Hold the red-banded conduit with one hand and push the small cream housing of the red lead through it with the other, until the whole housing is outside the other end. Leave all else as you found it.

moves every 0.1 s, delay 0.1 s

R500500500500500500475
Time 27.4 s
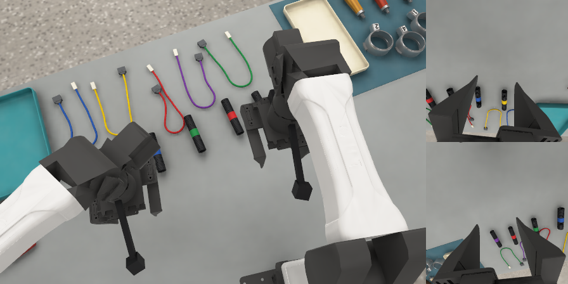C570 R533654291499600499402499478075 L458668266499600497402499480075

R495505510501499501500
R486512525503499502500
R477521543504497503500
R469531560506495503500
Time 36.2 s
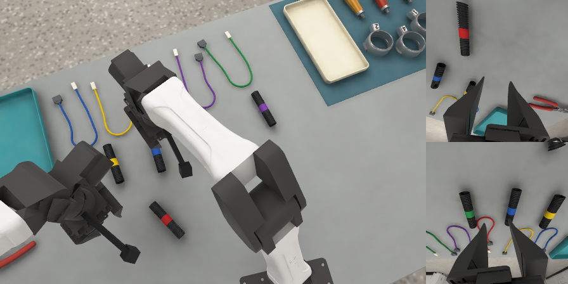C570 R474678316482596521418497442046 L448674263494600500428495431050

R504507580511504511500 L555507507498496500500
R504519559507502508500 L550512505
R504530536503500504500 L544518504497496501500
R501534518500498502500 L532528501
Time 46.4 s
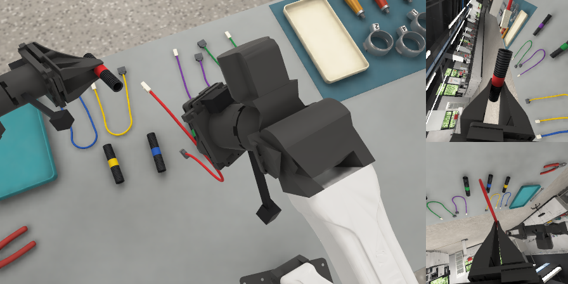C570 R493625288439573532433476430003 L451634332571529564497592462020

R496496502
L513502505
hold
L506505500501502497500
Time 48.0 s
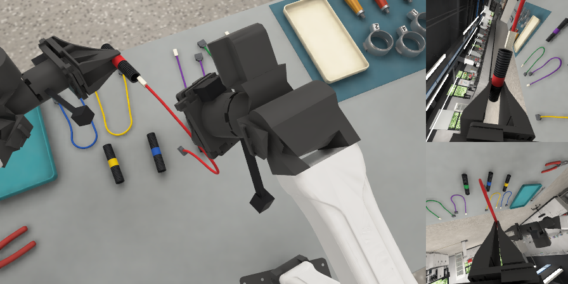C570 R491625291440574531434475430003 L456632336572518567504595470020

hold
hold
hold
hold
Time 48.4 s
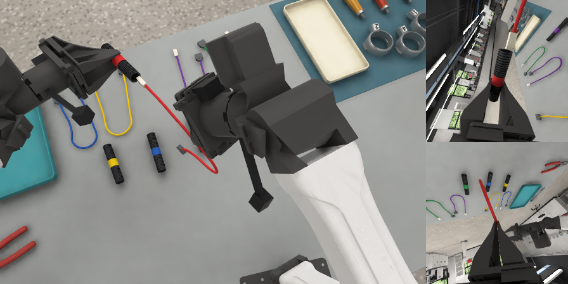C570 R491625291440574531434475429003 L456632336571519568504595470020

R496494500
R495493500502498501500
R494493501
R495493501
R495494501
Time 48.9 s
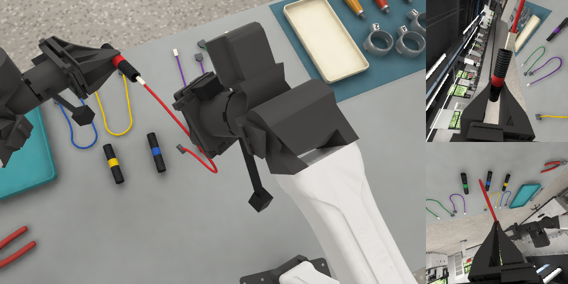C570 R490624291439573531434475429003 L456632336571519568504595470020

hold
hold
hold
hold
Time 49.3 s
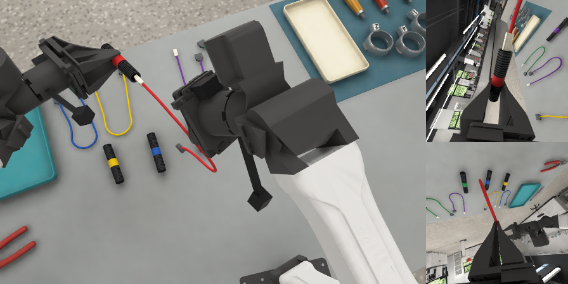C570 R490624292439573531434476429003 L456632336571519568504595470020

hold
hold
R496497501
R495497503 L503515502
R493497504
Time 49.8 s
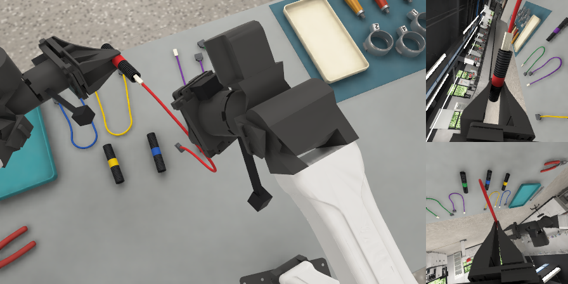C570 R490624292439573531434476429003 L456632336571519568504595470020

R492497505500498500500
R491497506
R491497506
R492496506
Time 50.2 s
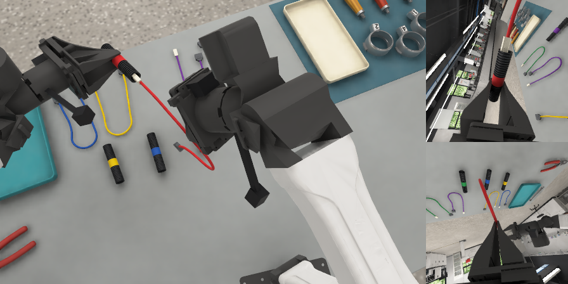C570 R489624293439573530435475428003 L456632337571519568504595470020

R492494505
R493492505502499501500
R494492505
hold
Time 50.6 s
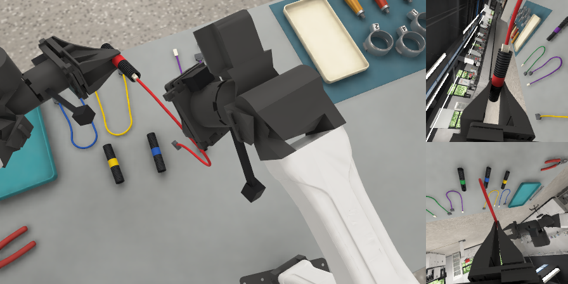C570 R488623294439573530435476428003 L456632337571519568504595470020

hold
hold
hold
hold
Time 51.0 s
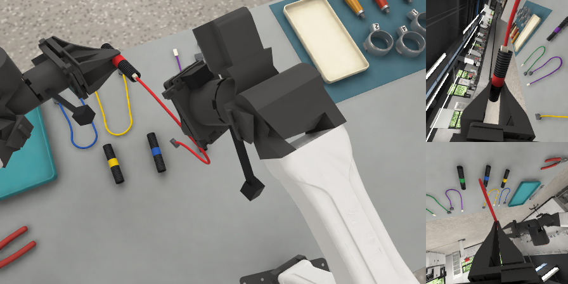C570 R487623295438572531435476428003 L456632337571519568504595470020

hold
hold
hold
hold
